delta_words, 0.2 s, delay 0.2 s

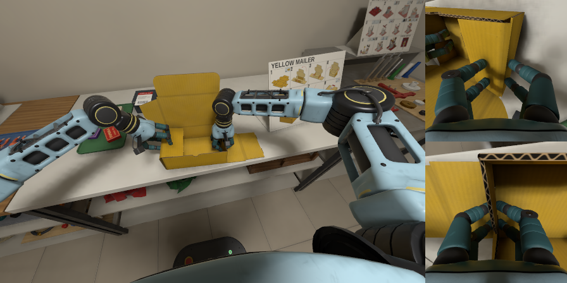R 39 483 376, 0 100 0, -99 0 -14, 0, tips 18 -7 130, 19 5 130, -19 7 130, -19 -6 131. L -184 418 348, 43 86 27, -87 47 -12, 33, tips 18 26 130, 19 -22 130, -19 -19 129, -19 24 130. Base. Head -10 50. Camera 503, 0 77 64, 100 0 0

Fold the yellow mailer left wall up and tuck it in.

R down 5 tipaway 0t500519490i501473483m501468477r501534474 L right 3 down 10 away 8 tipaway 12 ccw 6 tipleft 15 open 2t500500501i500498501m500495501r500503500 B500500500
